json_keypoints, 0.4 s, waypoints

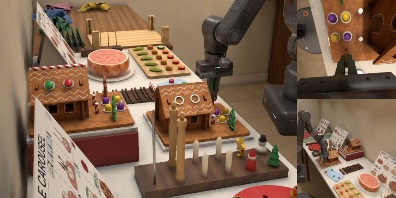R 389 74 67, 0 0 -100, 96 28 0, 6. Base. Camera 562 1266 580, 3 -91 -40, -100 -3 0
{"arm": {"points": [389.0, 74.4, 187.3, 376.7, 70.6, 67.3, 401.6, 77.8, 67.3]}, "base": [0.0, 0.0, 0.000]}

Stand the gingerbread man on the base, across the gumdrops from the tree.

{"arm": {"points": [389.5, 74.8, 187.3, 370.3, 68.4, 67.3, 408.6, 79.6, 67.2]}, "base": [-0.2, -0.2, 0.000]}
